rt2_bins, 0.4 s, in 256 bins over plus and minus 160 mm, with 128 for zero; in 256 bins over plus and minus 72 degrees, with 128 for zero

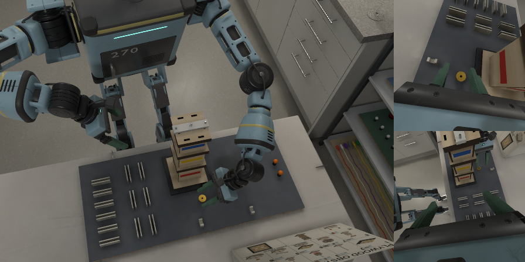R 394 -149 345, 8 56 -82, 99 -12 1, 110. L 586 64 70, -9 -69 -72, -99 12 1, 46. Base. Camera 984 -207 1250, -47 25 -84, 38 92 7

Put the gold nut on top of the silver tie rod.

0 128 128 128 128 128 128 1 119 129 125 127 128 128 148 128 128 128
